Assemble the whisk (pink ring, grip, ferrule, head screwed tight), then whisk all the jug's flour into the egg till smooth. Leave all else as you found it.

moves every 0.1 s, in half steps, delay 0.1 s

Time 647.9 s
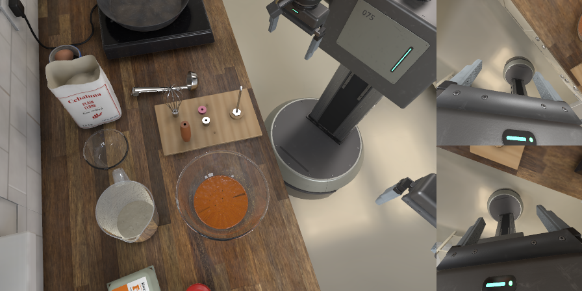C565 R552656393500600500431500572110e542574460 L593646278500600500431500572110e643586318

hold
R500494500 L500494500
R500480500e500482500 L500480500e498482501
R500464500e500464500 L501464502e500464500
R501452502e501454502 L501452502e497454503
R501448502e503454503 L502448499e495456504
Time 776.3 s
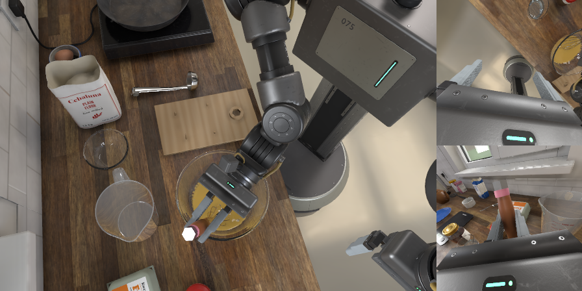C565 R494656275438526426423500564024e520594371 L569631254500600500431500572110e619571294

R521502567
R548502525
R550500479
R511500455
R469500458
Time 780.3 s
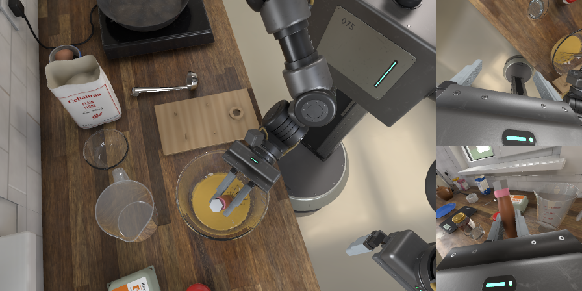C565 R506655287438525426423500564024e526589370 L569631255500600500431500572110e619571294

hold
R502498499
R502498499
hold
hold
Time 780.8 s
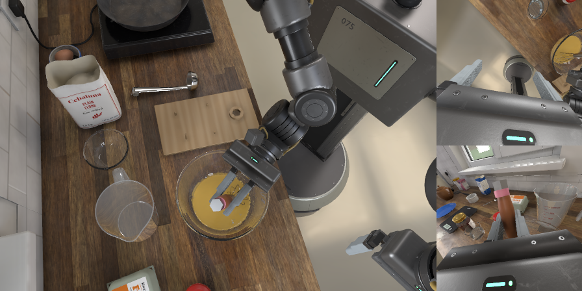C565 R506655287438526425423500564024e526589371 L569631255500600500431500572110e619571294

hold
hold
R467500527
R435500543
R425502515
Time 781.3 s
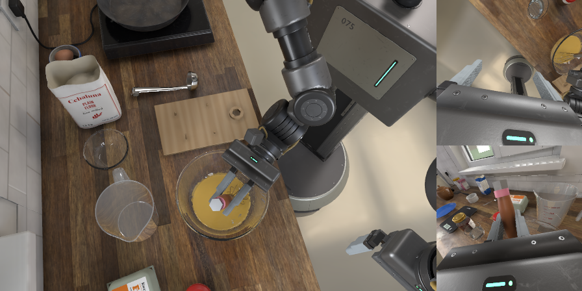C565 R504655288438526426423500564024e524589372 L569631255500600500431500572110e619571294

R438504472
R486502450
R533500456
R551496498
R535494542
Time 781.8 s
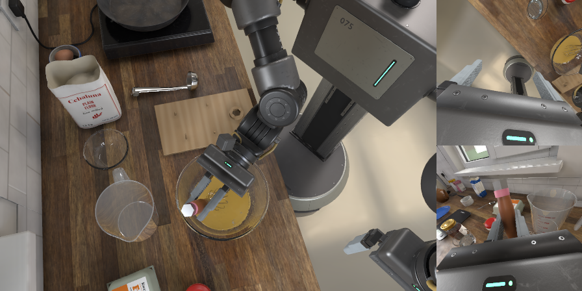C565 R495656284439526425423500564024e517592374 L568631255500600500431500572110e618571294

R488494560
R441496548
R423498499
R437500451e489506504
R483502425e535508468
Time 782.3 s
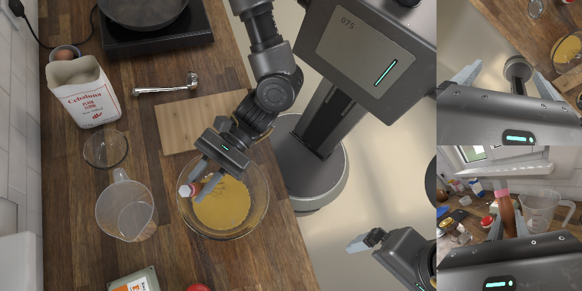C565 R490655292438525425423500564024e511590380 L568631255500600500431500572110e619571294

R536498429
R562500473
R558500517
R517500545
R474500544
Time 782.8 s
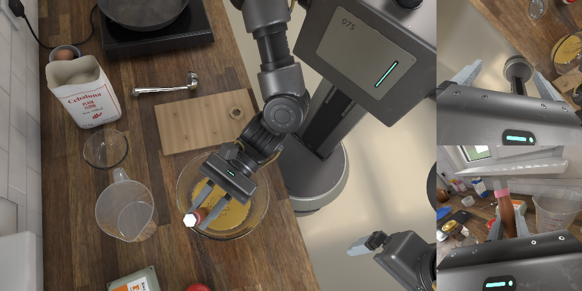C565 R496656282438526425423500564024e521591372 L569631254500600500431500572110e618571294

R450498504
R452496458e489510498
R495496434e526516471
R547496436
R579496477
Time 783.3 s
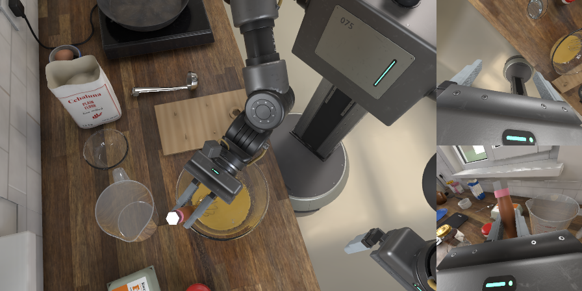C565 R488656279438526426423500564024e518591373 L568631255500600500431500572110e619571294

R578498526e530494489
R538500563e487492511
R489504568e461492527
R453504534
R448504492
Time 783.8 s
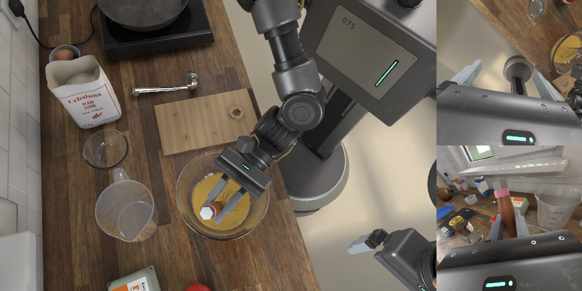C565 R501655285439525425423500564024e521591372 L569631255500600500431500572110e619571294

R483500459
R528498454
R560494489
R566494535
R533492567
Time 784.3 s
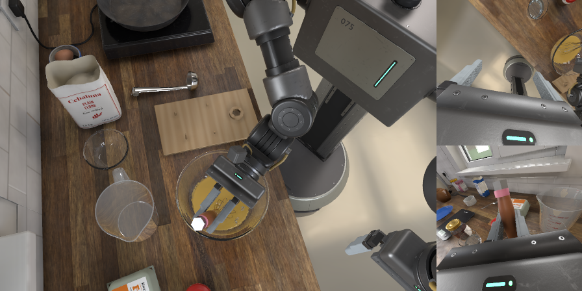C565 R500656279438526426423500564024e521593370 L569631254500600500431500572110e618571294

R490494576
R439500561
R407502530
R405502480e433512538
R426500438e497504499
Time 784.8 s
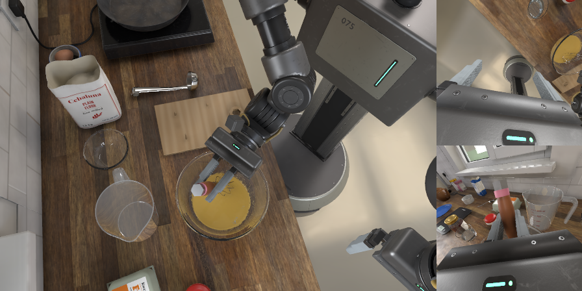C565 R495655294438525425423500564024e514589378 L569631255500600500431500572110e618571294

R478498412e549506459
R534494406e568516441
R580496438e568516447
R601500484e547512466
R586498541e525494493
